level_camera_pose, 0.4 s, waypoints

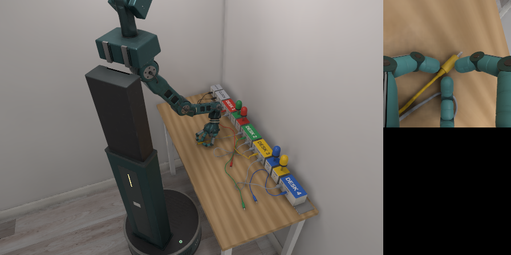R 8 1278 1282, -58 80 -18, -64 -31 70, 23, tips 0 -20 136, 18 10 137, -16 9 136. Base. Camera 1287, -3 67 74, 100 4 0
R502820571442580482436469570023t500500500i500500500m500500500 B500500500

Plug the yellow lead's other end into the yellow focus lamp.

R502820570442580482436470571014t500505500i495497500m503498501
